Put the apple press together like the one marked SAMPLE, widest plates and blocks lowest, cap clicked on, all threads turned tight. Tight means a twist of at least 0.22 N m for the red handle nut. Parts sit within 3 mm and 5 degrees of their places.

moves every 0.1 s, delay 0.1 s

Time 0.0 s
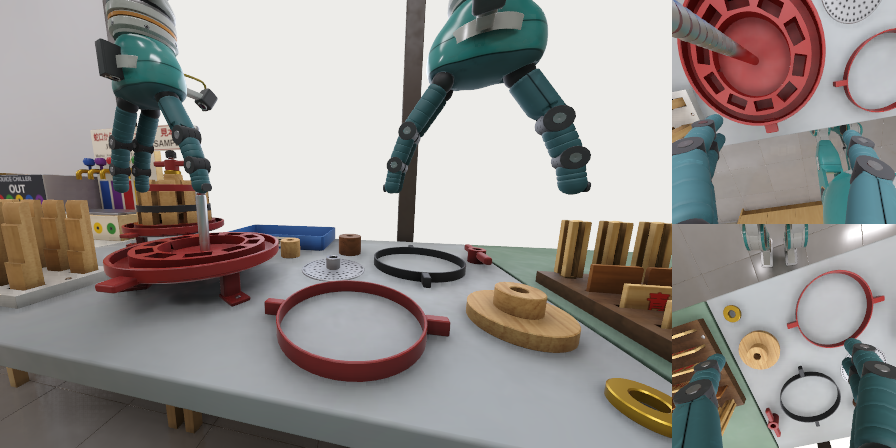C508 R533497306500600500410500544126t500425646i512574647m488574647e595448264 L448497321500600500590500456126t500575645i512426647m488426647e380452292 E526509

hold
R500496500e500501500 L500497500
R500488500501500500500e498503501 L500489500501500500500e499491499
R499479499501500499500e496499500 L500480499e499480497
R499473499501500499500e494492498 L500473499501500499500e499470493
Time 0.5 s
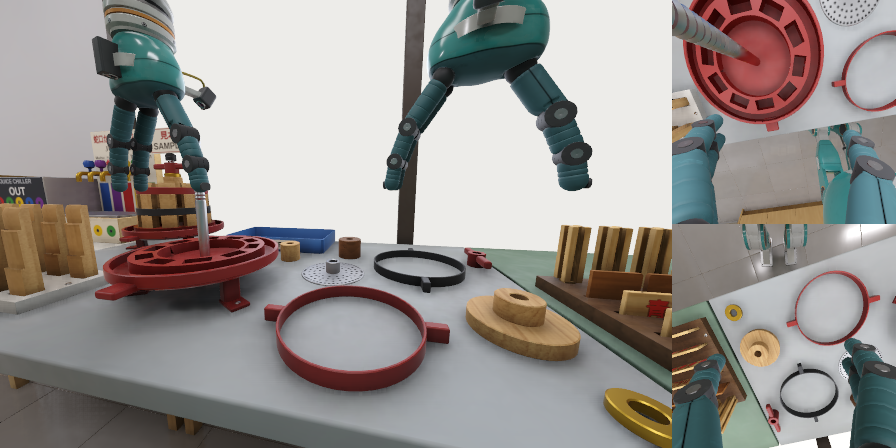C508 R533496306500600501410500544126t500425646i512574647m488574647e594452264 L448496320501600501590500456126t500575645i512426647m488426647e380453292 E526509

R500469499e493487496 L500470499501500499500e500463490
R500475499e493487495 L500476499e501462489
R500481500e493487493 L500481499e502459488
R500483500501500500500e493486491 L499482500e504451484
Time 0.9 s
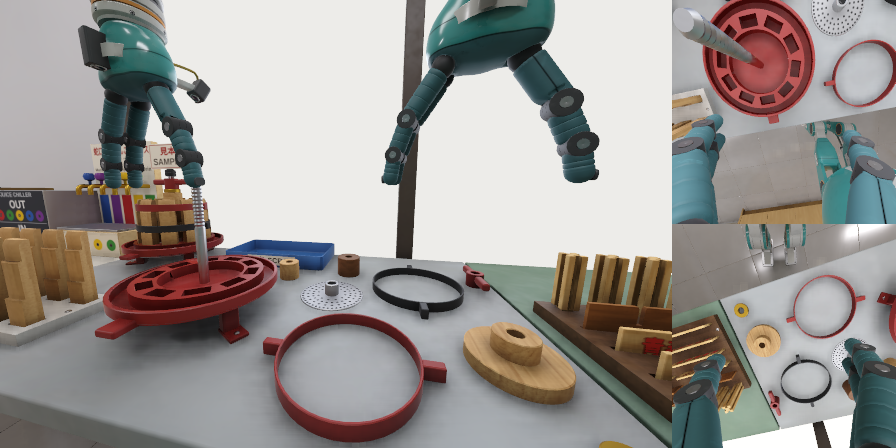C508 R532495304501600502410500544126t500425646i512574647m488574647e591458261 L447496319502600502590500456126t500575645i512426647m488426647e379450287 E526509

R500483500e491487490 L499481500e509437477
R501488500499500500500e489492489 L500486501499500500500e518430475
R501499501497500501500e489500491 L500497501498500501500e523443482
R501506502e494507496 L501505501e515472494
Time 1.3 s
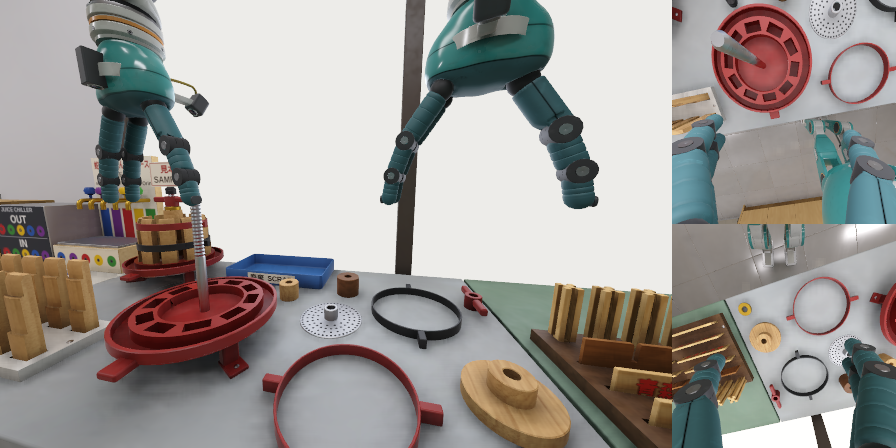C508 R532501304501600502410500544126t500425646i512574647m488574647e586466256 L447501318501600502590500456126t500575645i512426647m488426647e383437277 E526509

hold
L500500501
hold
hold
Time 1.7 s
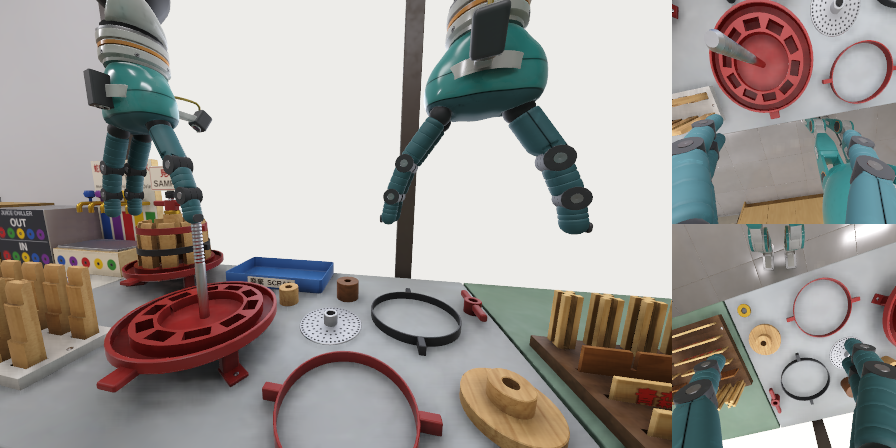C508 R532504304500600500410500544126t500425646i512574647m488574647e585469255 L447504318501600500590500456126t500575645i512426647m488426647e387431275 E526509

R507501493500494500500t500508500i500492500m500492500e510496495 Lt500492500i500509500m500509500
R515504486500486500500t500512500i500488500m500488500e521492487 Lt500488500i500512500m500512500
R524506476500477500500t500511500i500489500m500489500e532487477 Lt500489500i500511500m500511500
R532506468500471500500t500508499i500490499m500490499e539483468 Lt500491500i500511500m500511500
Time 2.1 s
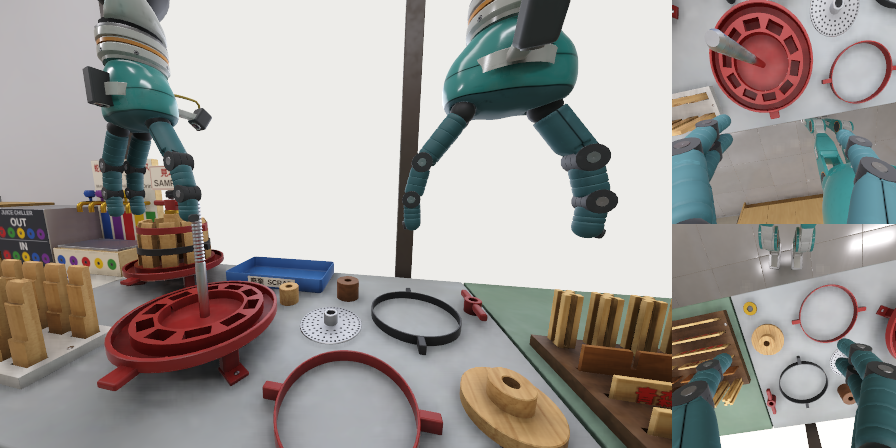C508 R538506298500600501403500525109t500436646i512562647m488562647e593466249 L447504318501600501590500456110t500564646i512437647m488437647e387431275 E526509

R536510464500467500500t500507500i500489500m500489500e540493464 Lt500493500i500511500m500511500
R537510464500466500500t500506500i500489500m500489500e538504463 L500500500t500494500i500511500m500511500
R536509465499467500500t500506500i500488500m500488500 Lt500494500i500511500m500511500
R533510467499469500500t500507500i500489500m500489500 Lt500494500i500511500m500511500
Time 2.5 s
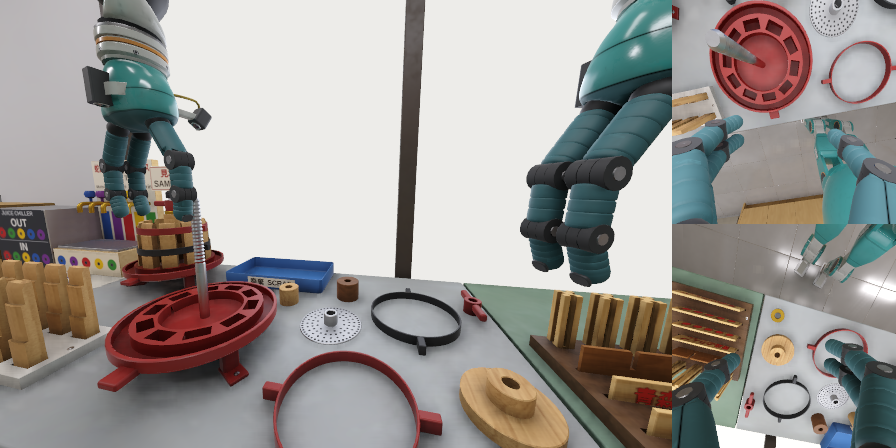C508 R554510282500600501403500475088t500444646i512549647m488549647e609466233 L447504318501600501590500456089t500556646i512450647m488450647e387431275 E526509

R525507474499475500500t500508500i500489500m500489500 Lt500493500i500511500m500511500
R517504483499483500500t500508500i500488500m500488500 Lt500492500i500511500m500511500
R508502492500492500500t500509500i500488500m500488500 Lt500491500i500512500m500512500
Rt500509500i500495500m500495500 Lt500491500i500512500m500512500
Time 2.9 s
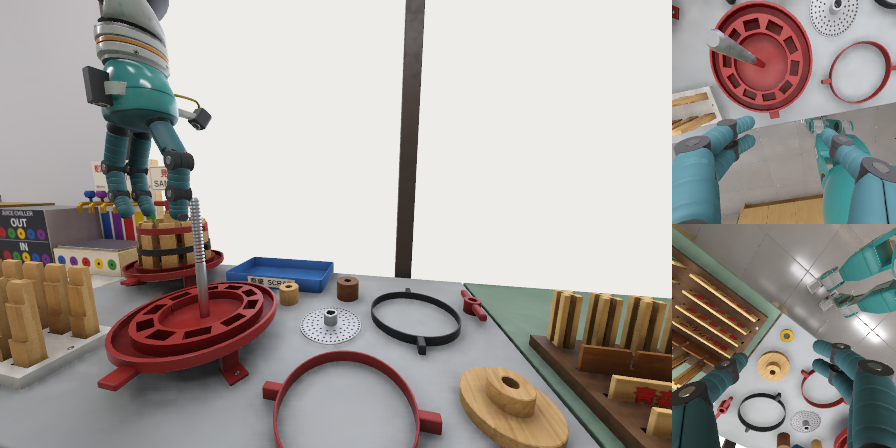C508 R562513274500600500413500451068t500452646i512537647m488537647e616468224 L447504318501600501590500456069t500548646i512462647m488462647e386432275 E526509

Rt500509500i500495500m500495500 Lt500491500i500505500m500505500
Rt500511500 Lt500491500i500505500m500505500
Rt500503499i500496499m500496499 Lt500489500
Rt500502500i500499500m500499500 Lt500497499i500504499m500504499 B501501503
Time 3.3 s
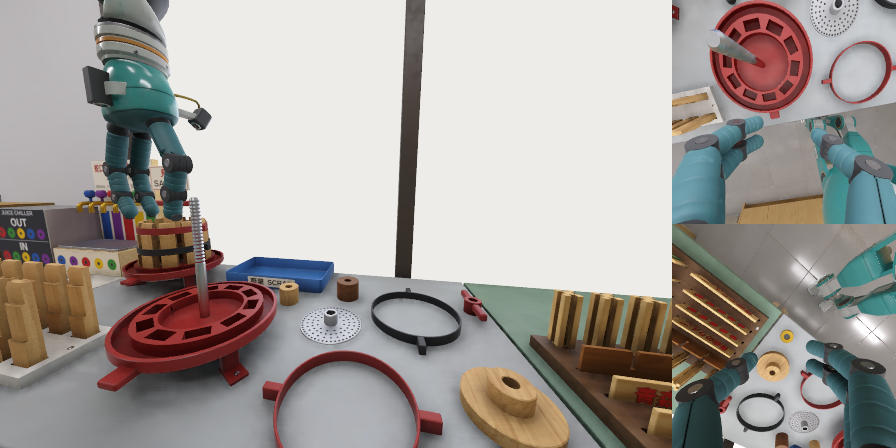C508 R562513274500600501413500450049t500464646i512531647m488531647e616468223 L447504318501600501590500456047t500536646i512471647m488471647e387431275 E526509

Rt500505499i500496499m500496499 Lt500488497i500511497m500511497 B504504512
Rt500516497i500489498m500489498 Lt500497499i500502499m500502499 B508508527
Rt500501500i500499500m500499500 Lt500489498i500506499m500506499 B512513542
R499500502t500499501i500504501m500504501 Lt500501501i500495501m500495501 B516517554
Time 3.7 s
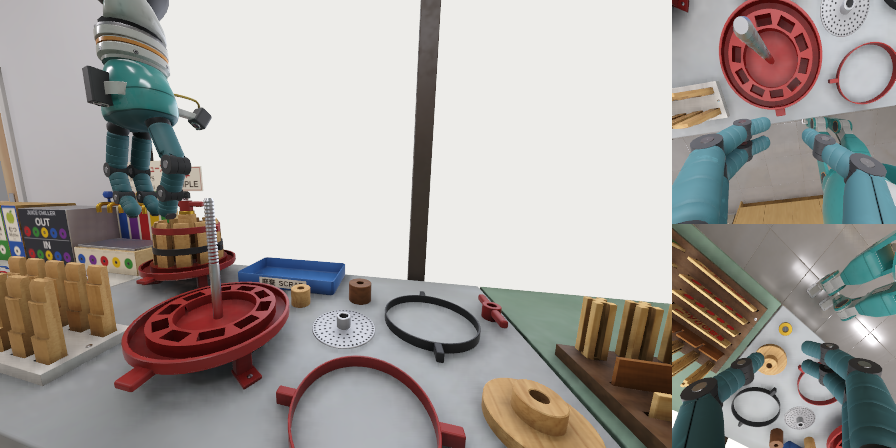C508 R562513274500600501413500450034t500473644i512524645m488524645e616468224 L447504318500600501590500456033t500528644i512477645m488477645e386431276 E526509

Ri500506501m500506501 Li500495501m500495501 B518520562
B520522568
B521523571
B520522571
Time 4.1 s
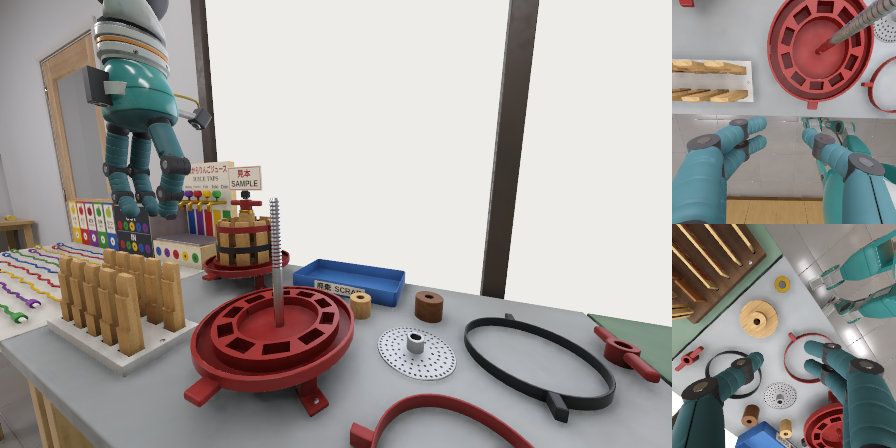C508 R562513274500600500413500450044t500469646i512530647m488530647e617468218 L447504318501600501590500456039t500529645i512473646m488473646e389432276 E526509

B519521567
B517519559
B514515548
B510511535
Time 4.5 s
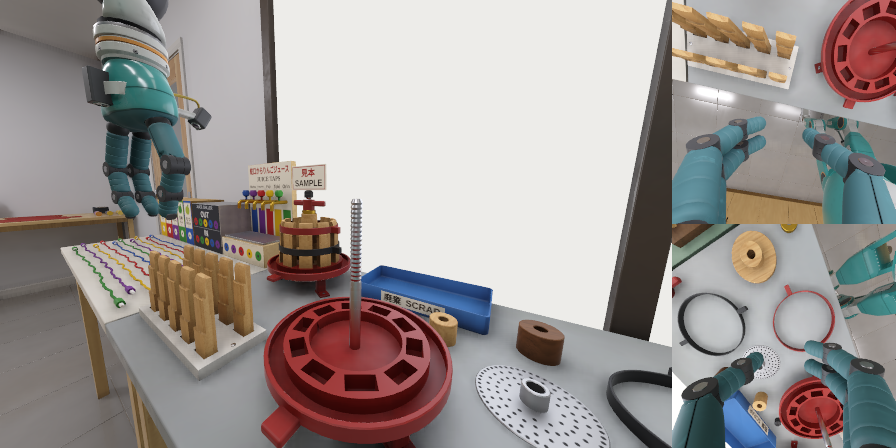C508 R562513274500600500413500450044t500469646i512530647m488530647e616468223 L447504318501600501590499456040t500529645i512472646m488472646e387432275 E526509

B506506521
B502502508
hold
hold
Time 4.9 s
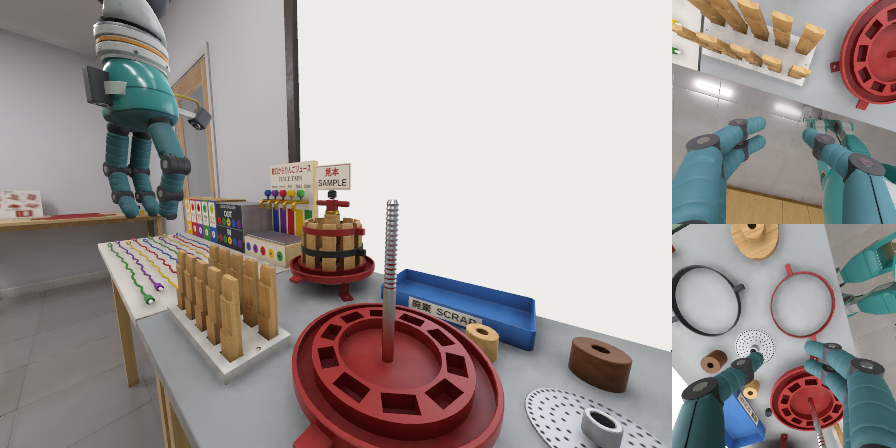C508 R562513274500600500413500450044t500469646i512530647m488530647e616468224 L447504318501600501590500456040t500529645i512472646m488472646e386432275 E526509

hold
R500500501
hold
hold
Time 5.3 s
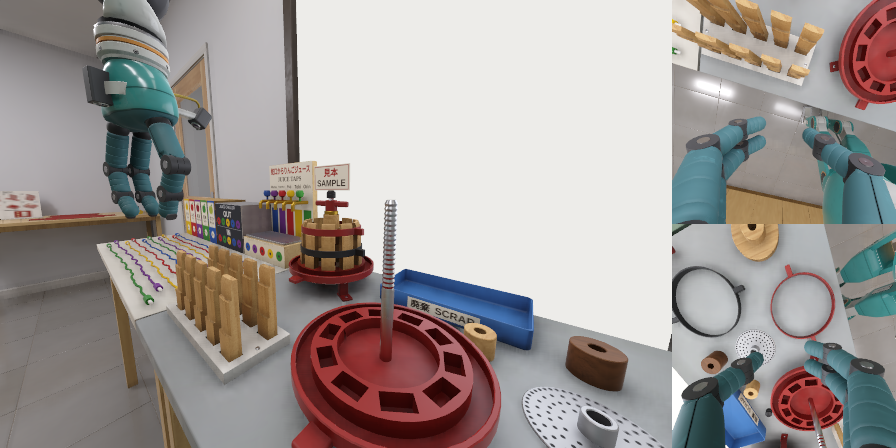C508 R562513274500600501413500450044t500469646i512530647m488530647e616468223 L447504318501600501590500456040t500529645i512472646m488472646e387431275 E526509

hold
E501510
E502529
E504546
E504545
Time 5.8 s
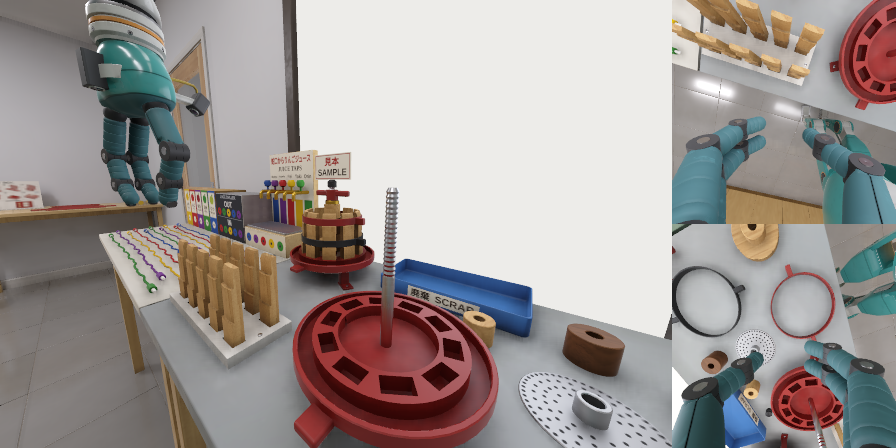C512 R562511274500600501413500451044t500469646i512530647m488530647e616466223 L447503318501600501590500456040t500529645i512472646m488472646e387430276 E526512

hold
hold
hold
hold
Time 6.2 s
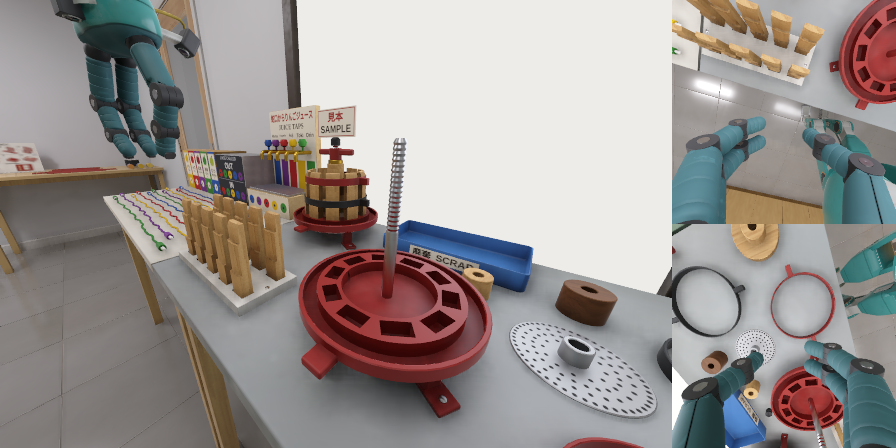C520 R563508273500600501412500452044t500469646i512530647m488530647e616463221 L448500319501600501589500454040t500529645i512472646m488472646e387427277 E527520

hold
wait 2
R503508507503505500500t500502500i500499500m500499500
R506518515507512501500t500506498i500496499m500496499
R510530523511519501500t500502500i500498500m500498500
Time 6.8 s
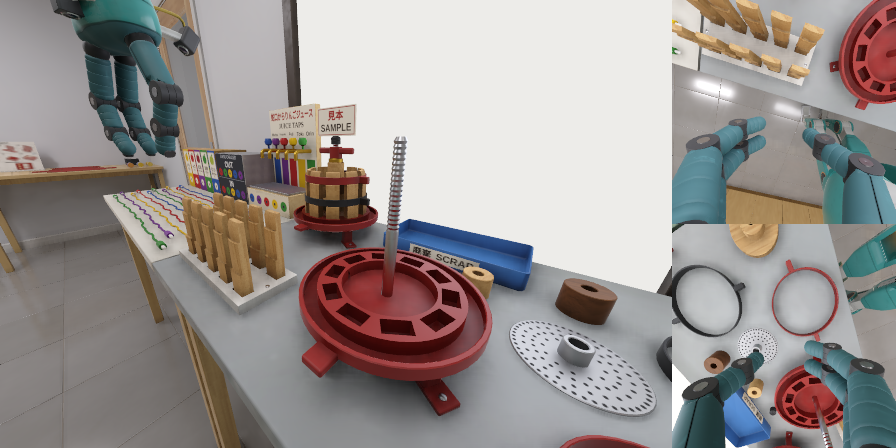C520 R564511275500600504410501457043t500470646i512530646m488530646e616464221 L448500319501600501589500454040t500529645i512472646m488472646e387427277 E527520

R513538530514525501500t500499500i500500501m500500501
R513542534516528502500i500501501m500501501
R513543535517529502500
R513543534517529501500
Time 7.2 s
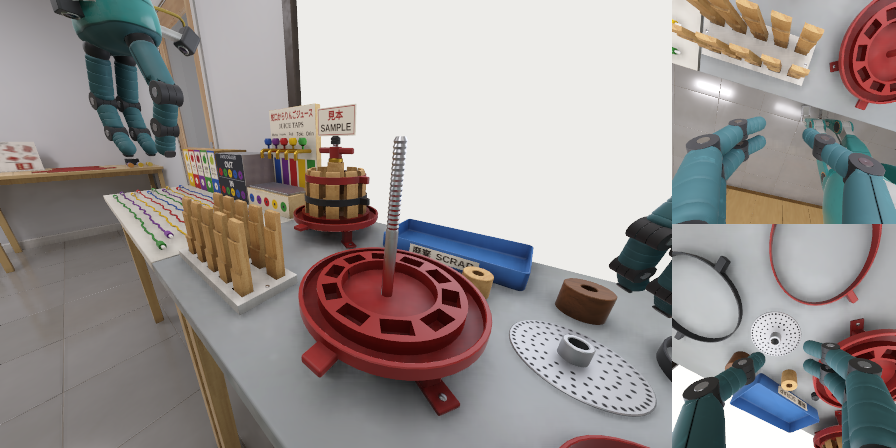C520 R569527289502597524400504494041t500470645i512529647m488529647e617473219 L448500319501600501589500454040t500529645i512472646m488472646e387427277 E527520

R512541531516527501500
R508534522512518501500
R505525512506509500500
R502514505502503500500
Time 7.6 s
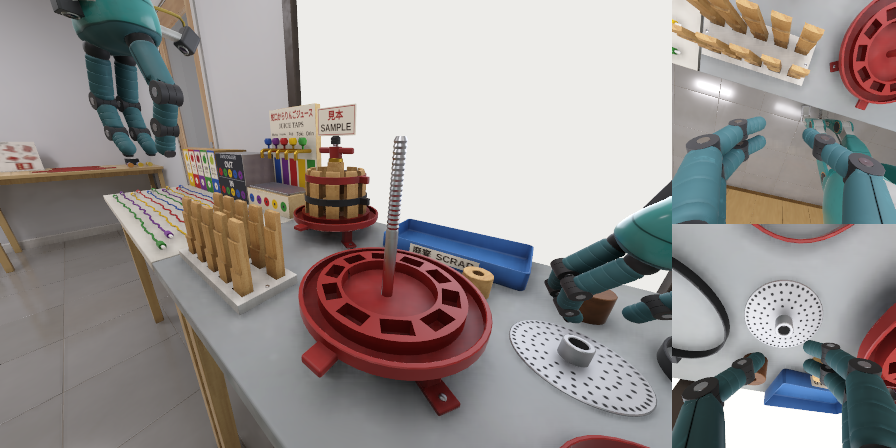C520 R574543301511591540404500527042t500470645i512529647m488529647e616486220 L448500319501600501589500454040t500529645i512472646m488472646e387427277 E527520

hold
hold
hold
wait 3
R501508500
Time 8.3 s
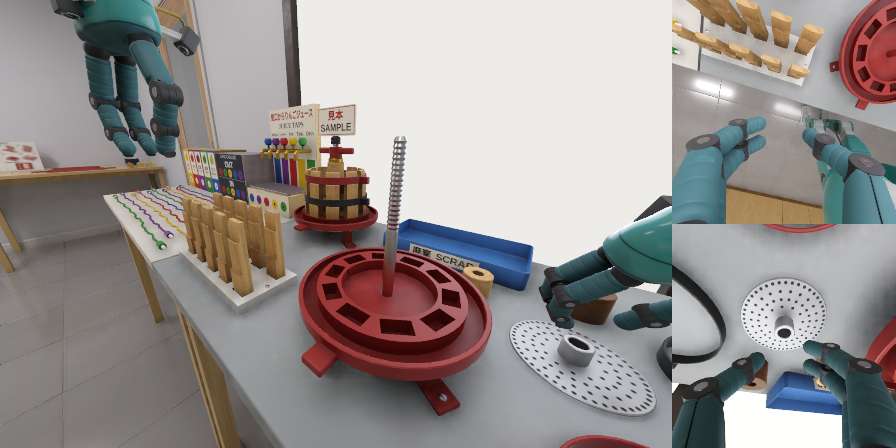C520 R574545302512591541404500528042t500470645i512529647m488529647e615489220 L448500319501600501589500454040t500529645i512472646m488472646e387427277 E527520

R501516499
R500521499
R499521500t500504500i500495499m500495499
R499519500t500511500i500487499m500487499
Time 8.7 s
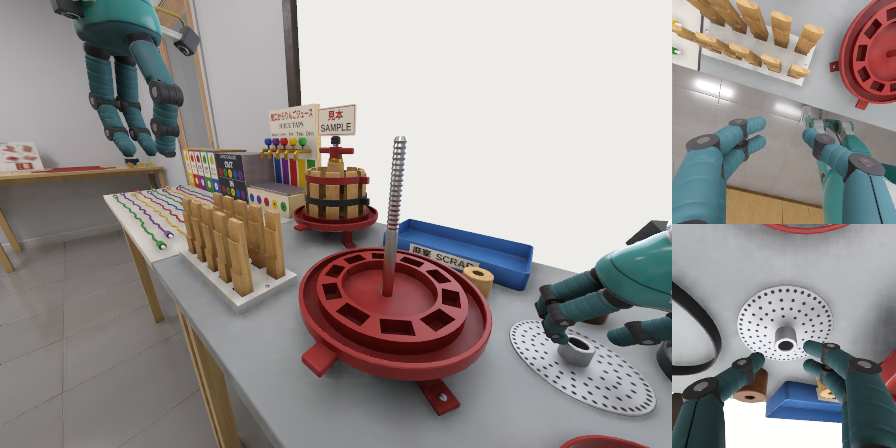C520 R574552301512591540404500528042t500470645i512529647m488529647e614492220 L448500319501600501589500454040t500529645i512472646m488472646e387427277 E527520

R500513500t500511500i500487500m500487500
R501507499t500505500i500496500m500496500
Rt500507497i500495498m500496498
Rt500518491i500486494m500487494
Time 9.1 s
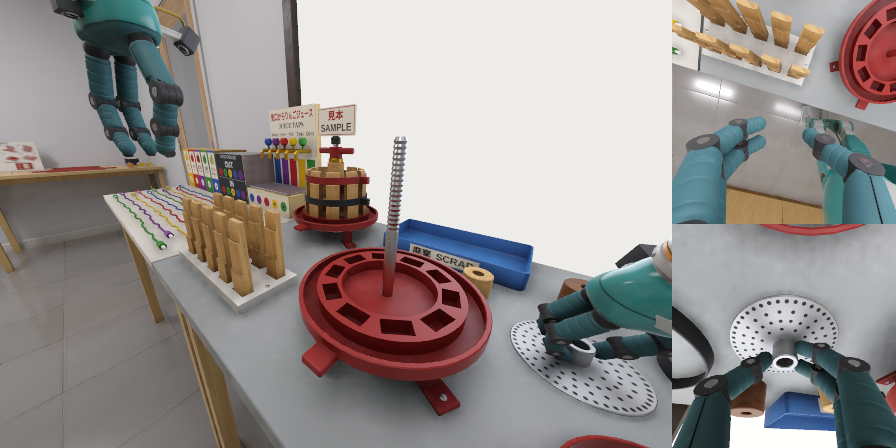C520 R574557301512591541404500528023t500479645i512520647m488519647e614495219 L448500319501600501589500454040t500529645i512472646m488472646e387427277 E527520

R500501500t500529485i500477490m500478490
Rt500528485i500476490m500478491
Rt500529485i500476490
hold
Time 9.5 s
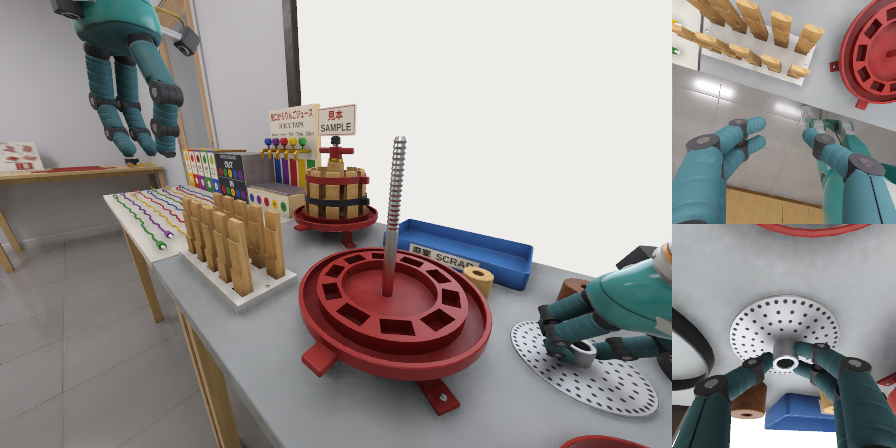C520 R574557301512591540404500528018t500482644i512518645m488516645e614495219 L448500319501600501589500454040t500529645i512472646m488472646e387427277 E527520

Rm500479491
R500498500
R500490500
R500479501
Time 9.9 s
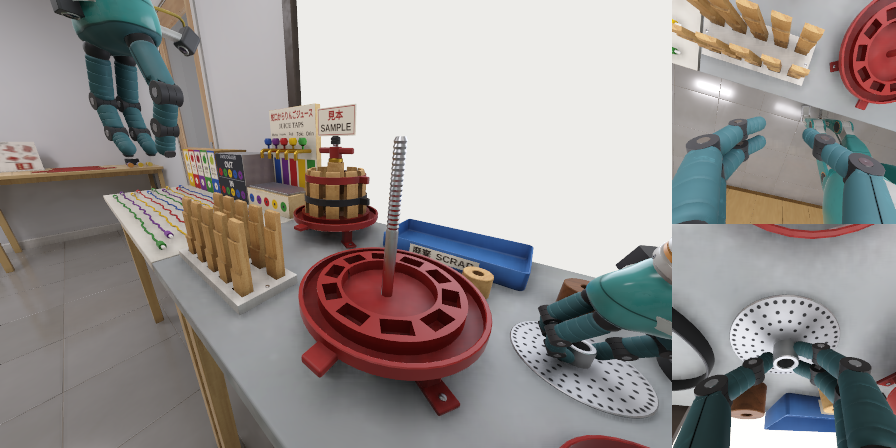C520 R574556301512591540404500528018t500483644i512518645m488517645e614494219 L448500319501600501589500454040t500529645i512472646m488472646e387427277 E527520

R498468502501497500500
R495459502500493500500
R491452503500485500500
R486447504500477500500e505467502
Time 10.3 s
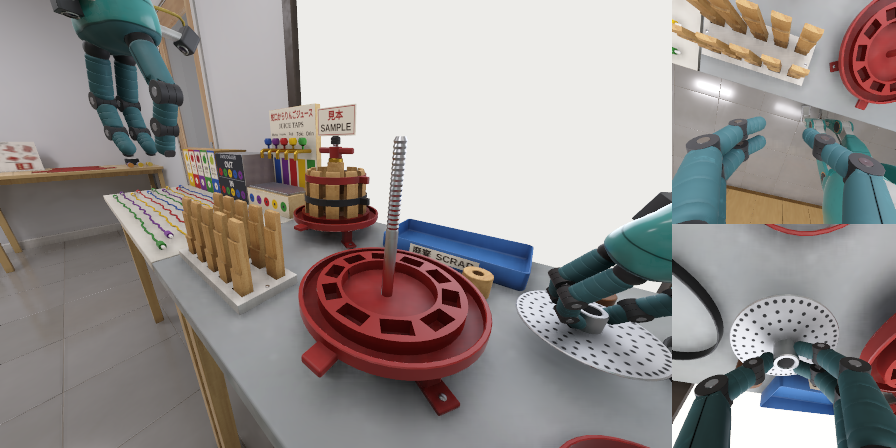C520 R572539302507591542401500516017t500483644i512518646m488517645e616485220 L448499319501600501589500454040t500529645i512472646m488472646e387427277 E527520

R484445505500474500500e503467503
R484444506500474500500e500470504
R485444506500474500500
R484445506500474500500
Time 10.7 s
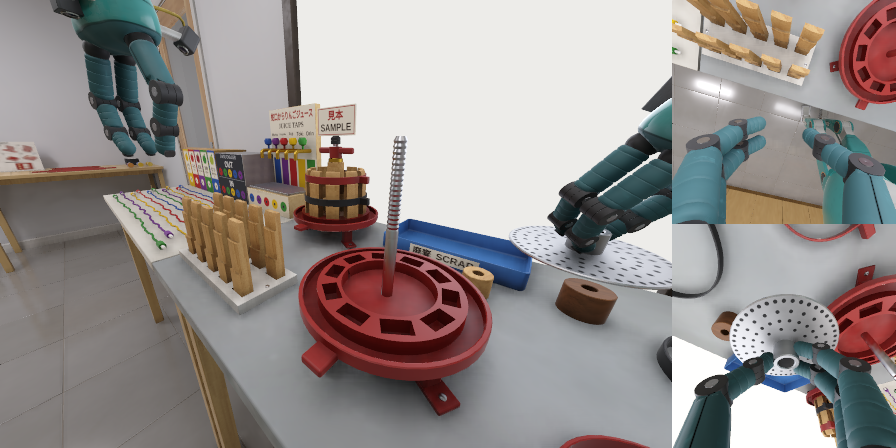C520 R565518304493591542402500482017t500483644i512518646m488517645e616475221 L448499319501600501589500454040t500529645i512472646m488472646e387427277 E527520

R481447507500473501500
R477448508500471500500
R469454510500469500500
R461463513500469500500
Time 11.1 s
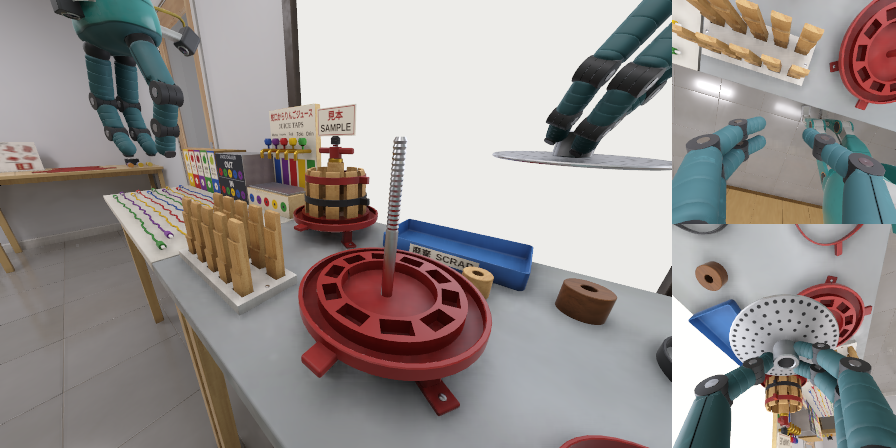C520 R556495307476591535418500443017t500483644i512518646m488517645e613465227 L448500319501600501589500454040t500529645i512472646m488472646e387427277 E527520

R454476516500470500500
R449486517501472500500
R448495517501473500500e461495535
R451499516500476500500e460496531
